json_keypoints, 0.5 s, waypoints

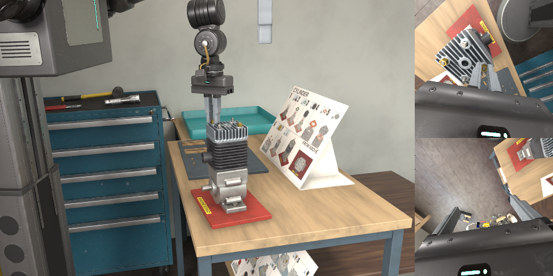R 585 -294 498, 0 0 -100, 0 100 0, 110. L 453 53 264, 0 0 -100, -89 45 0, 12. Base. Camera 567 -980 518, -12 95 -29, 99 12 -4
{"right": {"points": [584.5, -293.6, 617.6, 584.5, -358.6, 497.6, 584.5, -228.6, 497.6]}, "left": {"points": [452.9, 52.6, 383.7, 438.5, 59.9, 263.7, 467.3, 45.5, 263.7]}, "base": [0.0, 0.0, 0.000]}

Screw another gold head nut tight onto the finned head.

{"right": {"points": [585.1, -293.3, 617.5, 585.0, -358.2, 497.4, 585.1, -228.2, 497.5]}, "left": {"points": [453.2, 51.6, 384.0, 448.8, 65.5, 264.0, 457.6, 37.7, 264.0]}, "base": [0.4, 0.0, 0.001]}
